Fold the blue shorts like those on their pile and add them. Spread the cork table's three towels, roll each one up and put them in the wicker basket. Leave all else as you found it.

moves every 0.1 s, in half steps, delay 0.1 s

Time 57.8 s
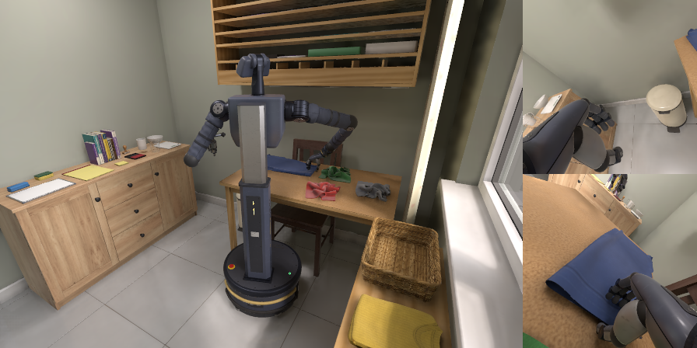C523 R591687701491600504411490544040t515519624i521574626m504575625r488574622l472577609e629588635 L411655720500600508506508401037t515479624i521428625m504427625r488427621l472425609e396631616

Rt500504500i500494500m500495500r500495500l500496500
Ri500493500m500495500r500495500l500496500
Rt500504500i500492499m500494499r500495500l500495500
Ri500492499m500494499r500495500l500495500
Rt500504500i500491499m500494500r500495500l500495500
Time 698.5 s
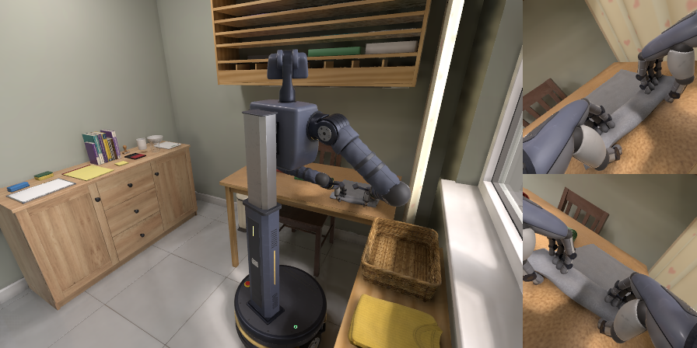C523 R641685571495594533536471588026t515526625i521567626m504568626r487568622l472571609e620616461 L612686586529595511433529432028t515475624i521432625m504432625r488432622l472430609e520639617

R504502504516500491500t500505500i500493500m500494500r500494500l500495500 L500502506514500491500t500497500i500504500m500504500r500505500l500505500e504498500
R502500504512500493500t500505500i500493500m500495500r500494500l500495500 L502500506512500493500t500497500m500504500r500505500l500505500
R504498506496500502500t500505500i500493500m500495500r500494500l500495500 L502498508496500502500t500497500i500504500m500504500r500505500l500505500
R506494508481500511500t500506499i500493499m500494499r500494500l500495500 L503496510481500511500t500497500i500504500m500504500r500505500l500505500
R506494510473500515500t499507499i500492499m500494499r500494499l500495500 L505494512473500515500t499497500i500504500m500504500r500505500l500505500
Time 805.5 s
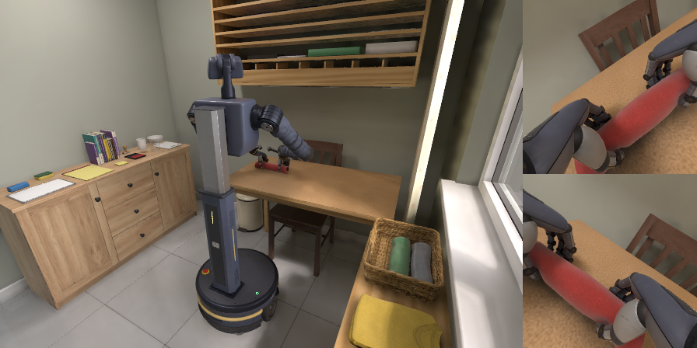C523 R532686706483598511536496593035t515519625i521571626m504569626r488569622l472570609e560622603 L503685724519598490435505424036t515482625i521431626m504431626r487431622l473433609e404617686

Rt500504499i500496499m500498499r500494500l500495500 Lt500493499i500503499m500502499r500506499l500504500
R502498500t500508498i500494499m500497499r500493500l500494500 L498500500t500493499i499506499m500504499r500508500l500507500
Rt500511497i500492498m500495499 Lt500490497i499508498m500505498
R502498500t500513497i499491498 L500498500t500488497i499509498m500506498
R500498498r500497499 Lt500488497i500508498m501505499r500503499l500502500
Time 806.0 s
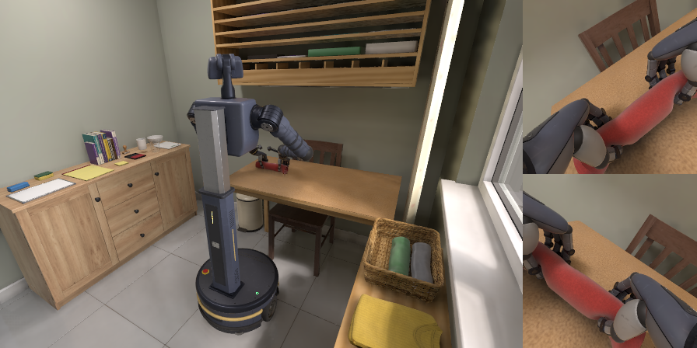C523 R532685706483598511536495593020t517527624i521562626m504562625r487559622l472559609e560622604 L503685724519598490435505424022t516475625i521438626m504438625r487442622l472441609e404617686

Rm500497499e506494502 L498498500
R502498498t499510497i500493498m500496499l501499500 L498498500
R502496500r500497500 L498496500t499489498i499507498m500504499r500502500l500501500
R500496500t499510497l500498500 Li499508498l500502500
R500496500l500499500 L500496502t499489497m500504499r501503500
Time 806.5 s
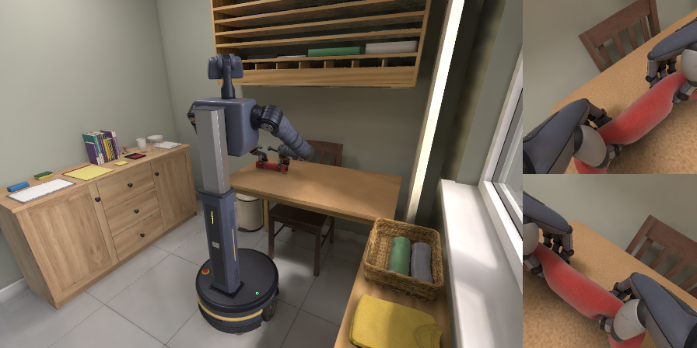C523 R532684706483598511536495593017t517529624i521561625m504560625r487557622l473558609e561621604 L503684724519598490435504424017t517472624i521440625m504441625r487445622l472443609e404617686

R500496498 L500496502m500505499l500502500
R502496498 L500496500t499490498m500504499r500503500
Rt499511498 L498496500t499491498i500507498
R500496500i500493498 Lt499492499i500506499
L498498502t499493499l500501500
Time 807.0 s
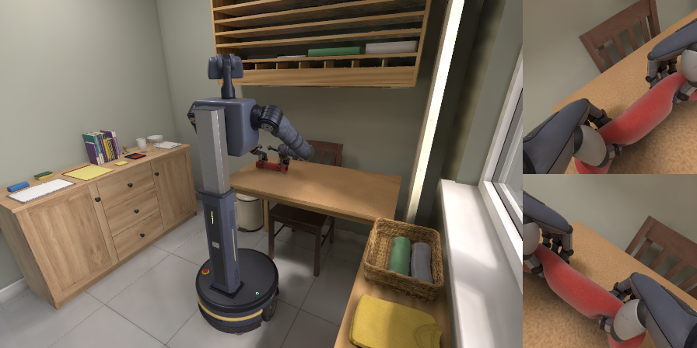C523 R532683706483598511536495593016t517529624i521561625m504560625r487556622l473557609e561621604 L503683724519598490435505424016t517472625i521441626m504442626r487447622l472446609e403617686

Rt499511497i499492498m500496499r500498499l500499500 L500498500t499494499i500505499m500503499r501502499
R502498500 L500498500r501503499l500502500
Lt498494499
Rt499510498r501497499l500499500 Lt498495499
Rt499509498i500493498
Rt499508498i500494498
Rt499507498
Rt499506499i500495499
Rr500498500
L498498500t498495499
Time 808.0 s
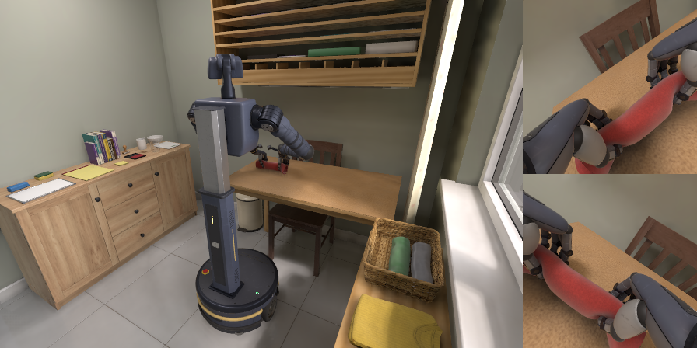C523 R532683706483598511536496593017t517528625i521561626m504559625r488554622l472555609e561621604 L503683724519598490435504424018t517474625i521441626m504442626r488449622l472448609e403617687

R500492498m500498500l500499500 L498492500e496490508
R500486498t498506499 L498486500e496488508
R500480500t498505499i500496499r500498499 L500478500
R500474500l500499500 L500474500
R500468498 L498468500m500502500
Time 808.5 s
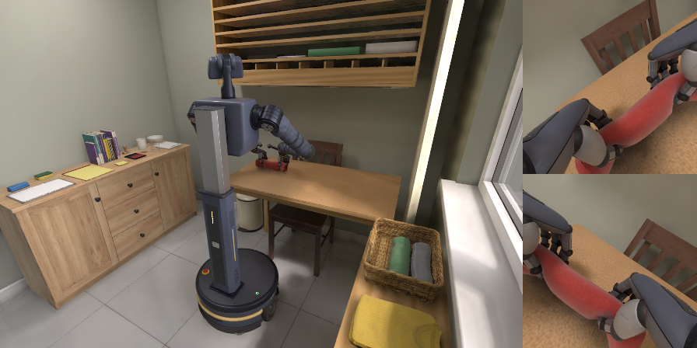C523 R532680706483598511536496593018t517527625i521560626m504559626r487554622l472554609e562620604 L503680724518598490435504424018t517475625i521441626m504443626r488449622l472448609e403615688

R500462498 L498462498
R500458498t498505499 L498458496
R498456496 L498456496
R498456494 L498456496
R498458492 L496458494
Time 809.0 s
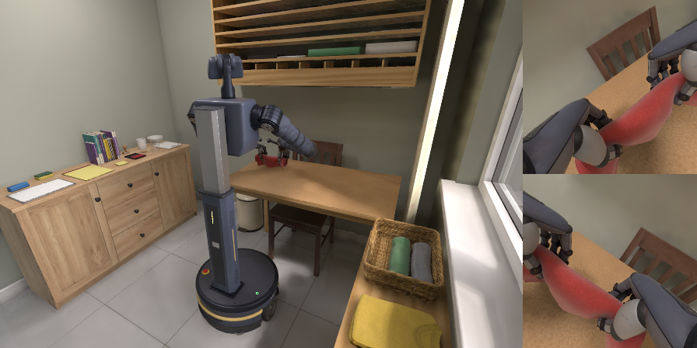C523 R532669705483598511536496593018t517527625i521560626m504559626r487554622l472554609e565617603 L502669723519598490435505424018t517475625i521441626m504443626r488449622l472448609e400612690

R495462486 L493462486
R495464478e519486489 L493464478
R494464468500498500500 L490464466
R492466458 L490466456
R491468450500498500500 L489468448500498500500e480494499
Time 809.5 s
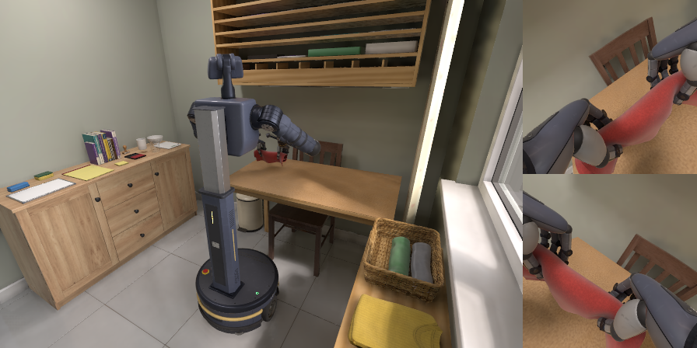C523 R530659700483598511535495593018t517527625i521560626m504559626r487554622l472554609e570614601 L500659717519598490435505424018t517475625i521441626m504443626r488449622l472448609e396609690

R489470448 L487470447
R489474450500498500500 L487474449502498500500
R490478452500498500500 L488478453
R490480454500498500500 L490480454500498500500
R490482454500498500500 L490482454
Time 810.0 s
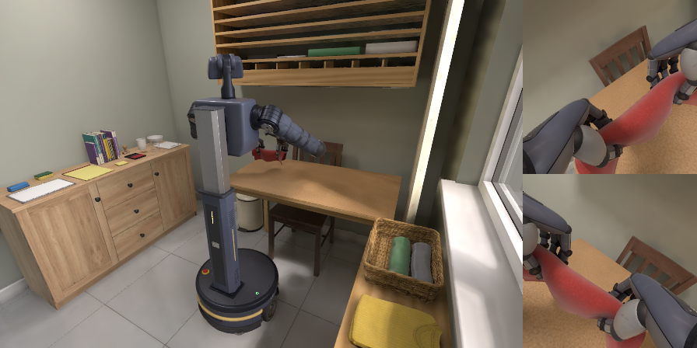C523 R527652686483598512534495594018t517527625i521560626m504559626r487554622l472554609e575613592 L497652703519598491436506423018t517475625i521441626m504443626r488449622l472448609e391609689

R490484454500498500500 L488484453
R490484456e515490473 L488484453500498500500
R490486454500498500500e515488475 L488486455
R490490458 L488490457
R493494472500498500500 L491494472
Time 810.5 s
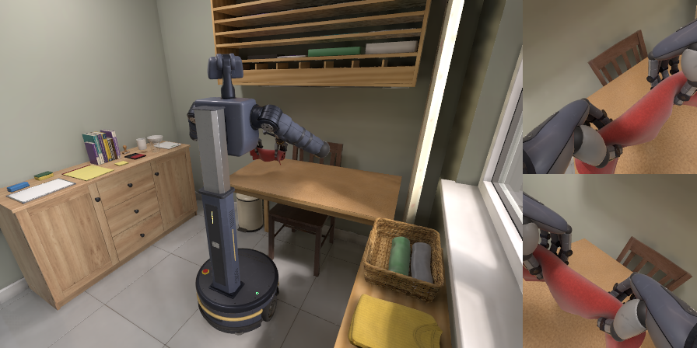C523 R524647674483598512532494594018t517527625i521560626m504559626r487554622l472554609e578611585 L494647691520598492438506422018t516475625i521441626m504443626r488449622l472448609e389611687

hold
L500500500500500500500
hold
hold
hold
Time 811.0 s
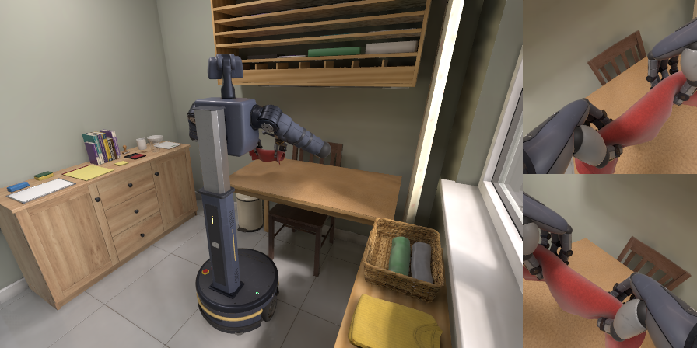C523 R524647672483598512532494595018t517527625i521560626m504559626r487554622l472554609e579611583 L494647688520598492438506422018t516475625i521441626m504443626r488449622l472448609e389611687

R502500498
B500500496
B500500490
B500500483
B500500477
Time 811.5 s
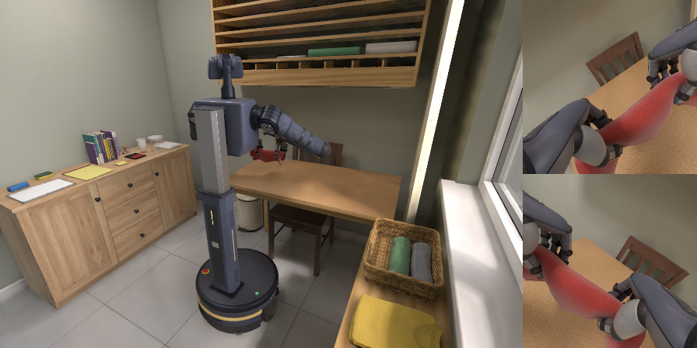C523 R525647671483598512534494594018t517527625i521560626m504559626r487554622l472554609e579611581 L496647688520598491436506423018t516475625i521441626m504443626r488449622l472448609e390611688

L502500500 B500500472
B500500466
B500500460
B500500455
R502500498t499505499 B500500451
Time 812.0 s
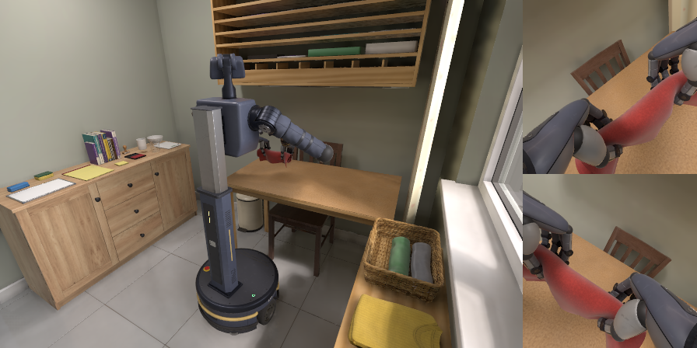C523 R536647661485598514545494589018t516526625i521560626m504559626r487554622l472554609e578611567 L509647682518598489427506432018t517475625i521442626m504443626r488449622l472448609e403611694

L500498498 B500500446
B500500441
R502498498 B500500436
Lm500502499 B500500432
B500500429
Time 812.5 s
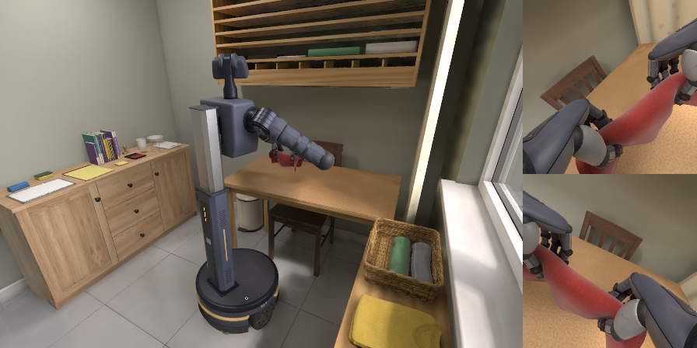C523 R552647641488598518564494577019t516526625i522560626m504559626r487554622l472554609e573611540 L530647667515598485414506450018t517475625i521442626m504443626r488449622l472448609e428611702

L500500500 B500500426
L500500500 B500500423
B500500421
R500500498 B500500419
B500500417
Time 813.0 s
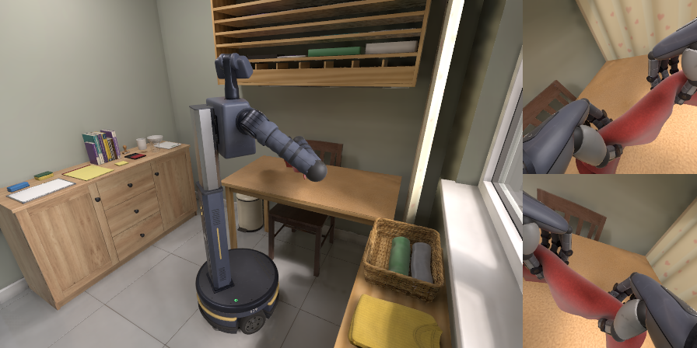C523 R565647610494598520583494556019t515526625i522560626m504559626r487554622l472554609e557611508 L552647641511598482403506476018t517475625i521442626m504443626r488449622l472448609e464612704

B500500415
B500500415
R500500500500502500500 B500500415
B500500415
B500500415
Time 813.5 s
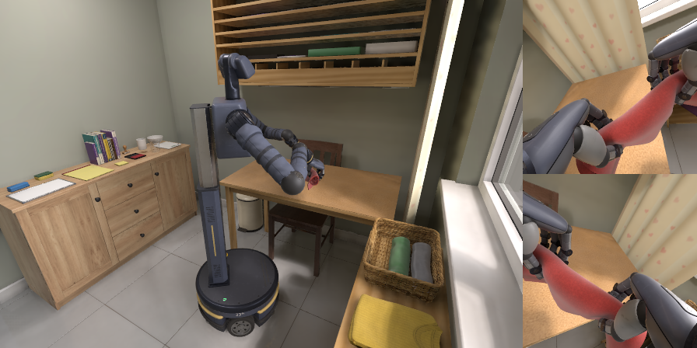C523 R569647573500598521596494526019t514526625i522560626m504559626r487554622l472554609e529611480 L566647607504598479401506508017t517475625i521442626m504443626r488449622l472448609e503612695

R498498498 B500500415
B500500417
B500500419
B500500421
B500500424
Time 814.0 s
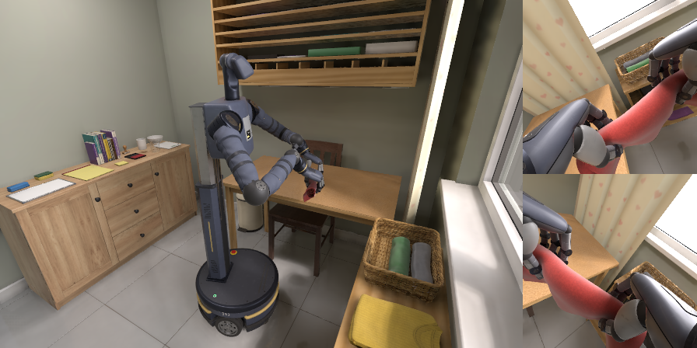C523 R561647537507598520600494495019t514526625i522560626m504559626r487554622l472554609e494611461 L569647571498598479408506538017t517475625i521442626m504443626r488449622l472448609e536612674

B500500427
B500500431
R500500502 B500500434
B500500438
Rr500498500 B500500443
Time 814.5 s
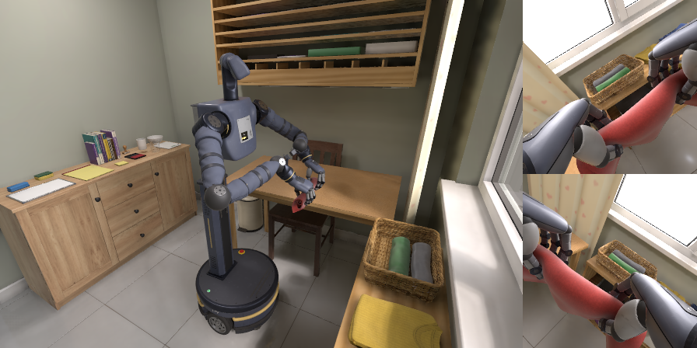C523 R546647511512598518595494469018t514526625i522560626m504559626r487554622l472554609e460611455 L562647541492598480421506561017t517475625i521442626m504443626r488450622l472448609e558612648

B500500448
B500500452
B500500457
B500500463
L500500502 B500500469
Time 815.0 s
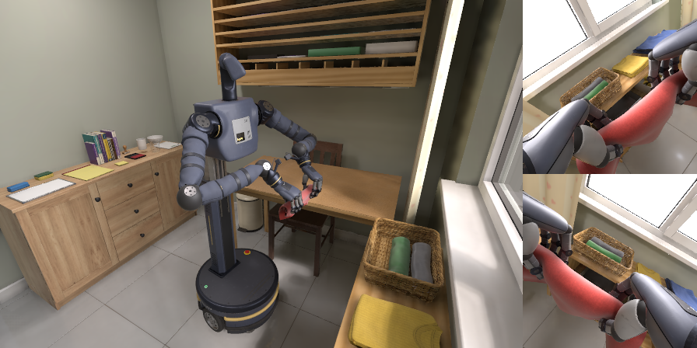C523 R532647495515598515587494452018t514526625i522560626m504559626r487553622l472554609e436611456 L553647522489598482434506575017t517475625i521442626m504443626r488450622l472448609e569612627

B500500475
R502498502 B500500480
L502498502 B500500486
R502500500500498500500 B500500492
R500500500 B502500498
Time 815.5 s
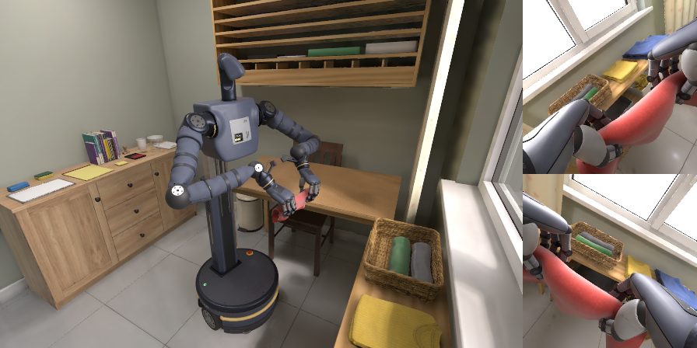C523 R525647489516598514583494445018t514526625i522560626m504559626r487553622l472554609e425611458 L549647514487598483440506580017t517475625i521442626m504443626r488450622l472448609e573611616

L500500502 B508500504
B519500510
B531500516
B541501520
R508504496 B549501525
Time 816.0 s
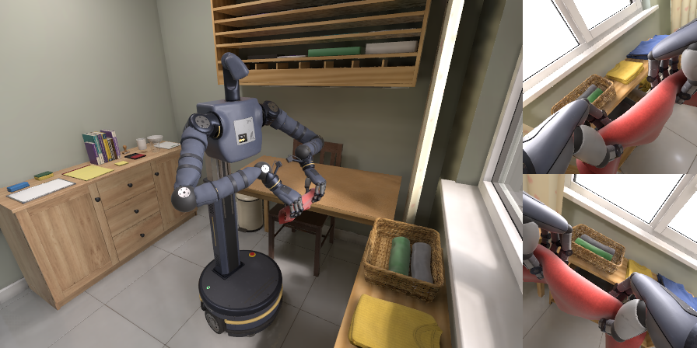C523 R534647485516598514585493448018t514526625i522560626m504559626r487553622l472554609e433611453 L557646511488598482438506578017t517475625i521442626m504443626r488450622l472448609e578611614

L504502500 B556501527
B562502529
B565502532
B566502531
B565502530
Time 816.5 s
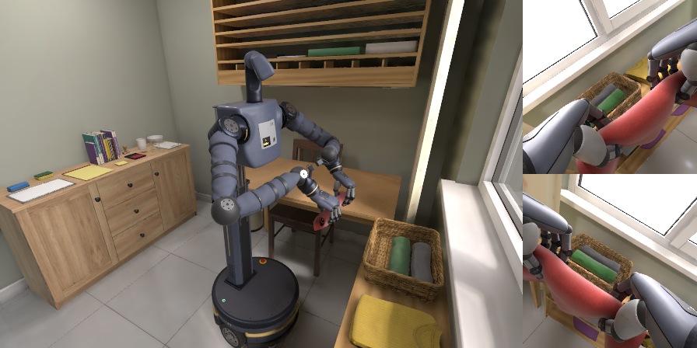C523 R570647473514598516591494458018t515526625i522560626m504559626r487553622l472554609e470611431 L590647502490598481430506571017t517475625i521442626m504443626r488450622l472448609e597611607

B562502530
B556502527
B549501523
B541501518
R494498500 B531501514
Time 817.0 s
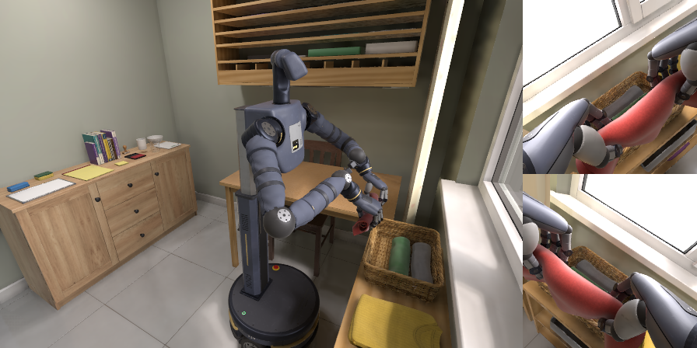C523 R604647466512598517594494467018t515526625i522560626m504558626r487553622l472554609e511611413 L621647496491598481423506563017t516475625i521442626m504443626r488450622l472448609e618611601

B520500509
R494496502 Lt499494499 B509500503
L494496502
hold
hold
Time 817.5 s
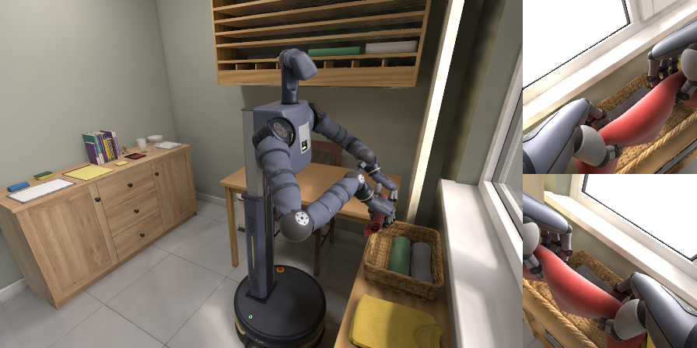C523 R611647465512598518595494470018t516526625i522560626m504558626r487553622l472554609e523611408 L628647495492598480421506561018t516475625i521442626m504443626r488450622l472448609e625611600

hold
hold
hold
hold
hold
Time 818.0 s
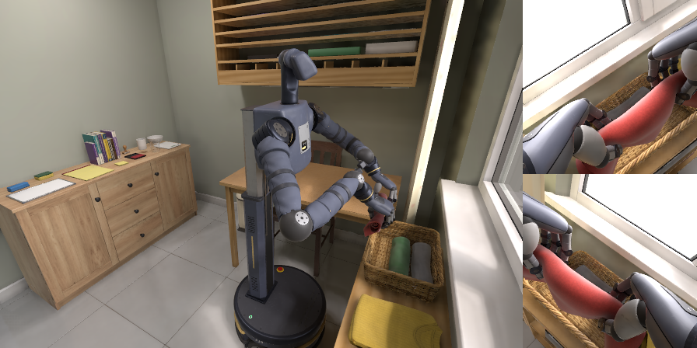C523 R611647465512598518595494470018t516526625i522560626m504558626r487553622l472554609e523611408 L628647495492598480421506561018t516475625i521442626m504443626r488450622l472448609e625611600

hold
R507508490500502500500 L509508488500502500500
R513516479 L517516477500502498500
R515520475500502498500 L517520475500502498500
R515520477498502498500 L517520477498502498500
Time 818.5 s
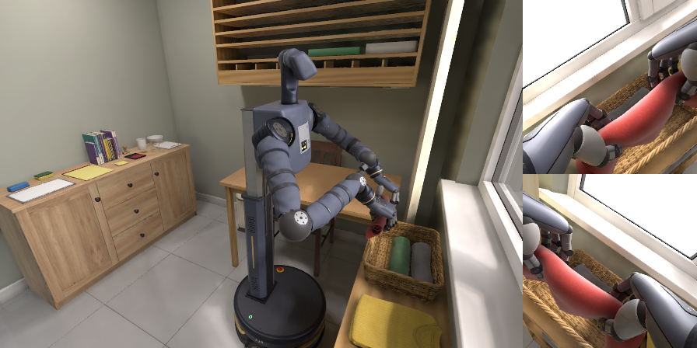C523 R613649462512598518595494469018t516526625i522560626m504558626r487553622l472554609e522611408 L630649492493598480422507562018t516475625i521442626m504443626r488450622l472448609e625612598

R513522481498502498500 L517522479498502498500
R513524485500502498500 L515524483
R513526487 L513526487500502500500
R513526489 L513526489
R511528489 L514528491
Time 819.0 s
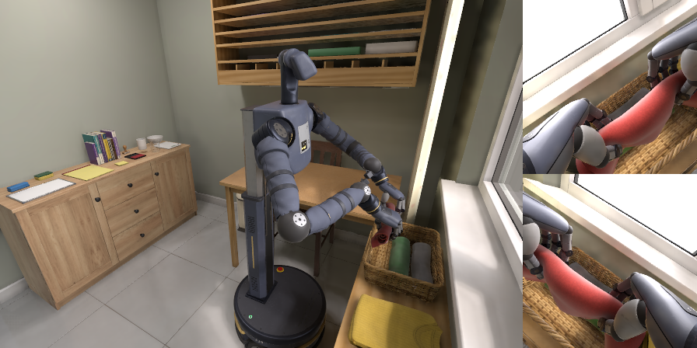C523 R617656457514598517594492467018t515526625i522560626m504558626r487553622l472554609e521612409 L634656487493598480423507564017t516475625i521442626m504443626r488450622l472448609e624614594

R512530491 L512532493
R512534493 L512534495
R510534496 L512534495
R508536496 L508534496
R506536496e502508506 L506536498e496508496
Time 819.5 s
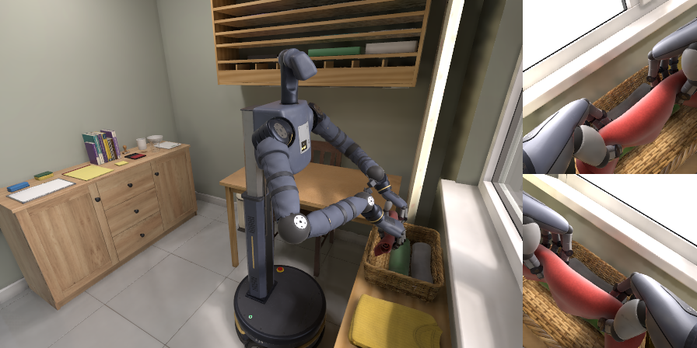C523 R620665455514598517594492467018t515526625i522560626m504558626r487553622l472554609e522615411 L637665485493598480423507564017t516475625i521442626m504443626r488450622l472448609e623617592

R504538498e502508508 L504538500e494508496
R502540500e501512510 L502540500e492510496
R500544500500500502500 L500544500500500502500
R500540500 L502540500502500502500
R500524500502500502500 L502524500
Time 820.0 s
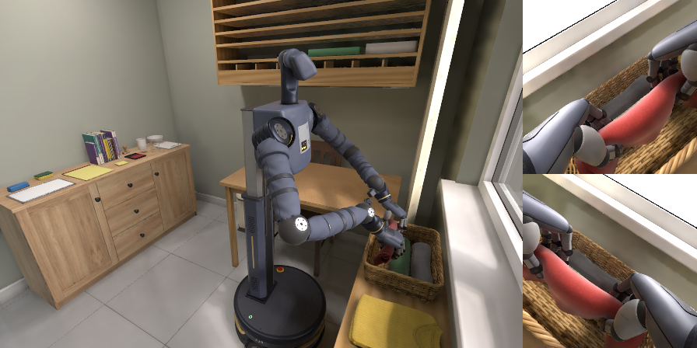C523 R621676455513598517594493467018t515526625i522560626m504558626r487553622l472554609e522618414 L638676485492598480423506564018t516475625i521442626m504443626r488450622l472448609e621620591

L500508500
hold
hold
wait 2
R500510500 L498510500
R498520500 L498520502
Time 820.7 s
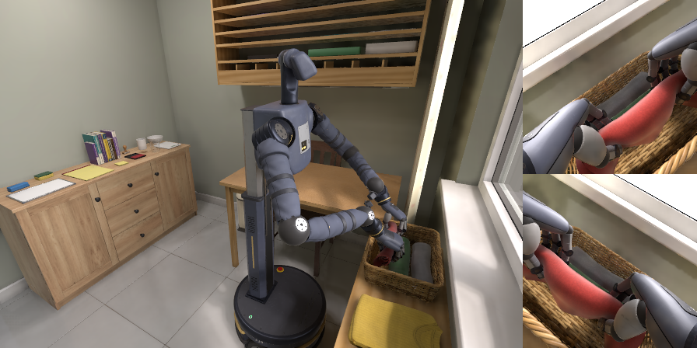C523 R621678455512598518594494467018t515526625i522560626m504558626r487553622l472554609e522619415 L638678485492598481423506564017t516475625i521442626m504443626r488450622l472448609e620621590

R496524500 L498524502
R498520502 L498522502
R496518502500500502500 L496518502500500502500
R494516502502500504500 L494516504502500504500
R492516502504500508500 L492514504504500508500
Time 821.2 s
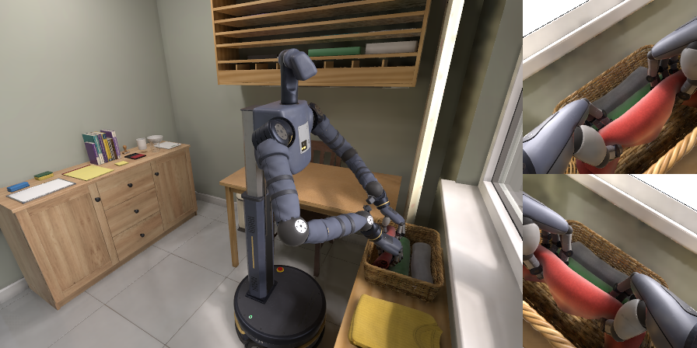C523 R621683455512598518594495467018t515526625i522560626m504558626r487553622l472554609e522621416 L638684485491598481423505564018t516475625i521442626m504443626r488450622l472448609e618623590

R492514504505500512500 L492514504506500510500
R492512504507502512500 L494512504507500512500
R492510504507502512500 L494512504507500512500
R494510502506500510500 L494510502507500512500
R496510500504498510500 L496510502504500510500
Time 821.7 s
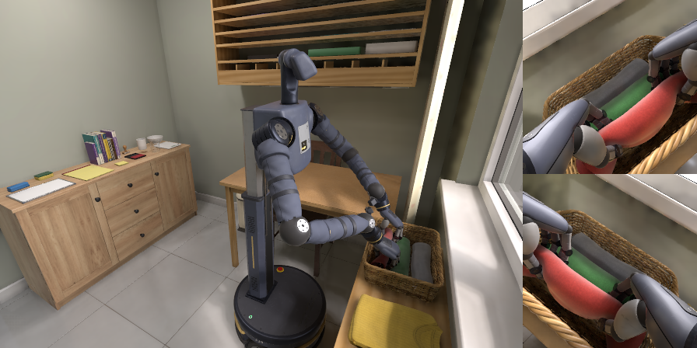C523 R618687457503597523594505467018t515526625i522560626m504558626r487553622l472554609e524621417 L635687487482597486423495564018t516475625i521442626m504443626r488450622l472448609e619622588

R496510502504500510500 L496510502504500510500
R496510502506500510500 L496510502504500510500
R496510500506500510500 L498508502506500510500
R498506500504500510500 L498508502506500508500
R500504500
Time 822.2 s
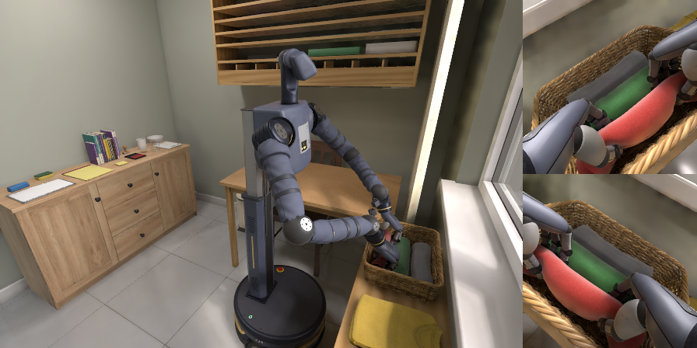C523 R617690457494596528593515468018t515526625i522560626m504558626r487552622l472554609e526620417 L634690487473596491424485563018t516475625i521443626m504443626r488450622l472448609e620622586

L500502502500500502500
hold
hold
Li500503500
R500502500t500500499i500504500m500505500r500507501l499508502 L500502500502500500500t499499499i500496500m500495500r499492501l498492502
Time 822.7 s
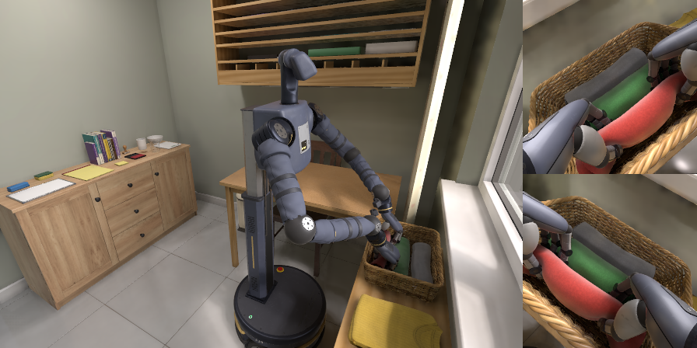C523 R617691457492595529593518468018t515526625i522560626m504558626r487552622l472554609e527620417 L634691487471595492424483563018t516475625i521443626m504443626r488450622l472448609e620622585

Rt500490500i500516501m500513501r500520501l498516502 Lt499509500i500483501m500484501r499479502l499481502
Rt500484499i499519500m500524500r500531500l499524501 Lt499515499i500476499m500480499r500469500l500473501
Rt500485499i499519499m500519499r501523499l501524499 Lt499515499i499481499m501478499r501478499l501478499
Rm500513499l502514499 Lt500509499i499487498m501483498l501486499
Rt500497500r500505499l502509498 Lt500503500i500495500m500492500r500493499l501491498
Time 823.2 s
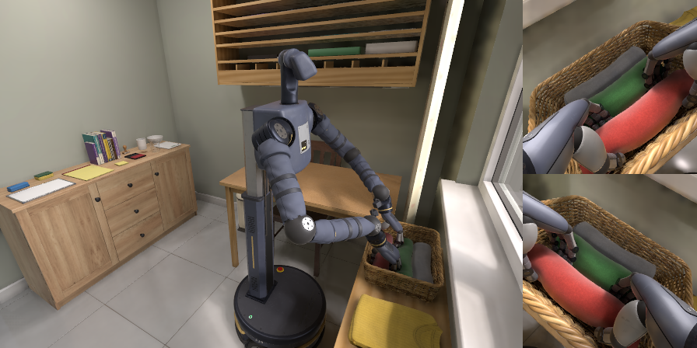C523 R617691457492595529593518468056t515510624i521581626m504581625r487582623l471582611e527620417 L634691488471595492424482563056t515490625i521419626m504419625r488420622l471420611e620622585

R502498498 L500498498
L502496498498500498500l501497499
R502498498498500498500 L502496498
R502496498 L502498500
R502494500500500498500e504492496 L502496498500500498500e506494500
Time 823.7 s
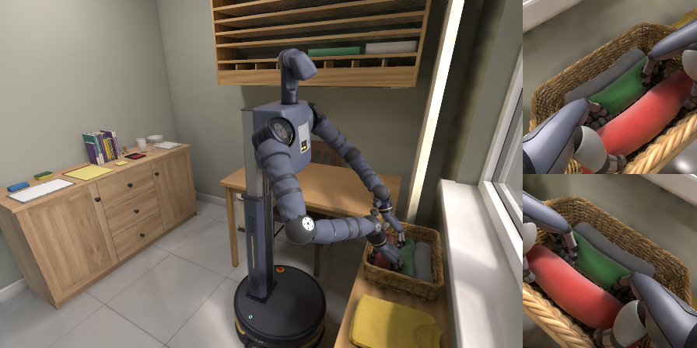C523 R617690457493596528593517468061t515509624i521585625m504584625r487585622l473587609e527620417 L634690487472596492424483563062t515492625i521415626m504415625r487415622l472413609e620622585

R504494500 L504494498
R504496498500500498500 L504494498500500498500
R504496498 L504494500m500501500
R502494498498500498500 L502494500498500498500
R502492498 L502494498
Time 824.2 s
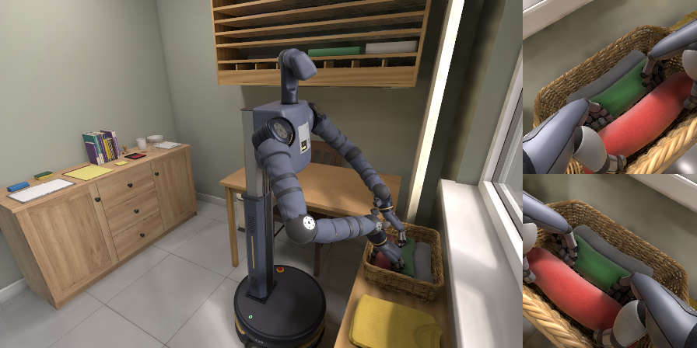C523 R618689457494596528593515468061t515509624i521585625m504584625r487585622l473587609e528619416 L635689487474596491424485563061t515492625i521415626m504415626r487415622l472413609e621620585

R502492498 L502492498
R502492500 L500490498
R500492500 L500492500
R500494500
L500498500
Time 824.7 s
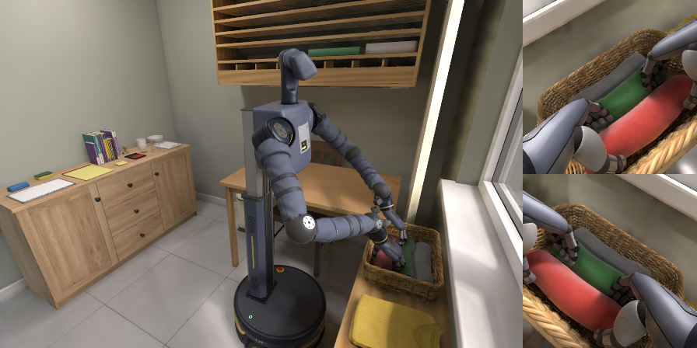C523 R618687456494596527593515467061t515509624i521585625m504585625r487585622l473587609e528618416 L635687487474596491424485563061t515492625i521415626m504415626r487414622l472413609e622620586

hold
hold
R500490500 L502490500
R502482500500500498500 L502480500500500498500
R502474498 L502474498498500496500
R502472498498500498500 L502472498
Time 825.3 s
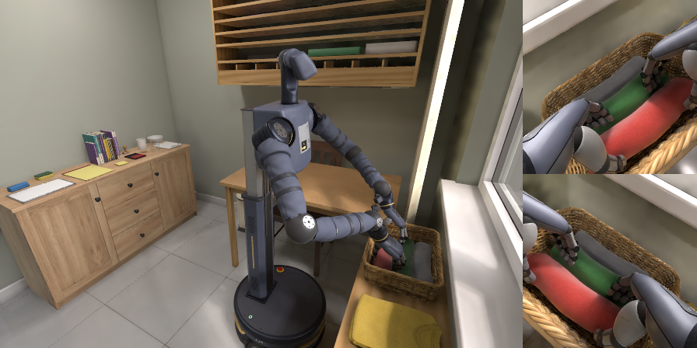C523 R619684456495596527594514467061t515509624i521585625m504585625r487585622l473587609e528618415 L636684486475596490423486563061t515492625i521415626m504415626r487414622l472413609e622619586

R502464500498500496500 L502466500498500498500
R502460500498500496500 L502460500498500496500
R502454498498500496500 L502454500
R500454498498500496500 L500454500498500496500
R500472500 L500472500
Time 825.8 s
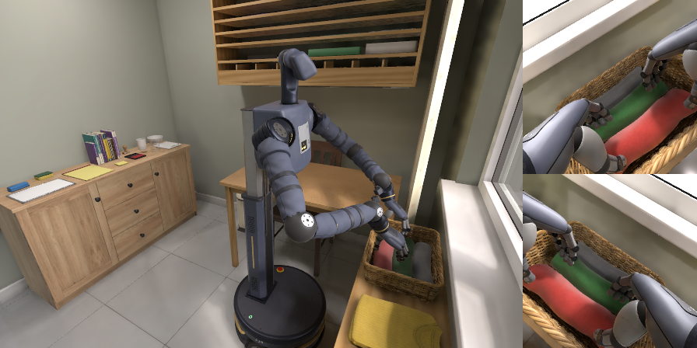C523 R619674456499597525594510467061t515509624i521585625m504585625r487585622l473587609e527615412 L636674486478597488423490563061t515492625i521415626m504415626r487414622l472413609e624617588

hold
L500500500
R500500500
R498496500t500497500i500504500m500504500r500503500l500503500 L500496500t500505500i500495500m500495500r500495500l500498499
R496480498498500498500t500488500i500512500m500512500r500512500l500510497 L498480504500500498500t500513500i500486500m500486500r500488500l500491497
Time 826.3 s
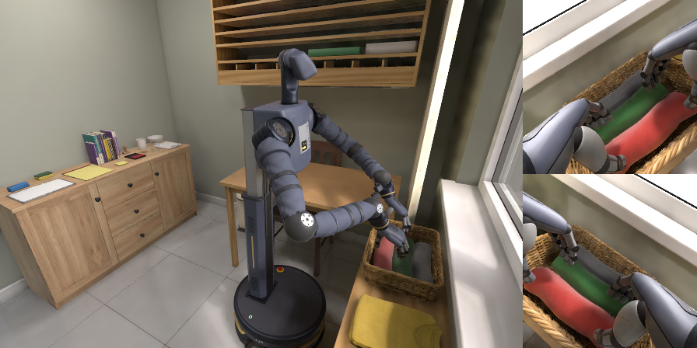C523 R619671456499597525594509467061t515509624i521585625m504585625r487586622l473587609e526614412 L636671486479597488423491563061t515492625i521415626m504415626r487414622l472413609e624616589

R492462496498500496500t500482499i500519499m500520500r501516500l500514494 L498462508498500496500t500519499i500483500m500480500r500483500l500487495e511484513
R488454497498500494500t500483499i500516499m500517500r500517499l499513494 L497454512496500494500t500515498i500488499m500484500l500488495e511480519
R484454499498500494500l500507496 L493454516498500494500i500493498r500493500l500492496
R482456497496500494500l499505497e485478483 L493458518498500494500i500496499r500495500
R480460497496498494500l500502499 L493462518498500496500
